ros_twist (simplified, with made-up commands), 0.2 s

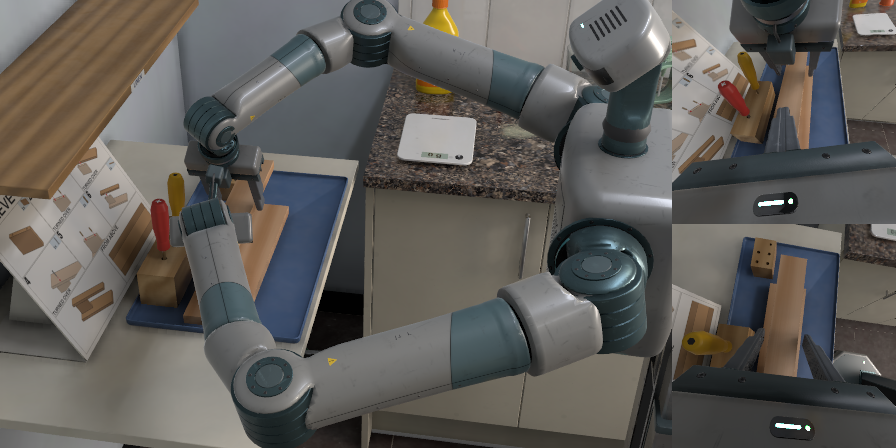R 706 -203 143, 1 -47 -88, -100 -3 0, 71. L 699 -58 164, 23 -75 -61, -96 -30 0, 0. Base. Camera 201 1258 1136, 17 -81 -56, -98 -21 0

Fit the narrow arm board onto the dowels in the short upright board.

right_twist: {linear: {x: -0.013, y: -0.011, z: 0.068}, angular: {x: 0.00, y: 0.00, z: 0.00}}
right_gripper: {position: 0.071}
left_twist: {linear: {x: -0.044, y: 0.050, z: 0.023}, angular: {x: 0.00, y: 0.00, z: 0.00}}
left_gripper: {position: 0.014}
cmd_vel: {linear: {x: 0.000, y: 0.000}, angular: {z: 0.00}}
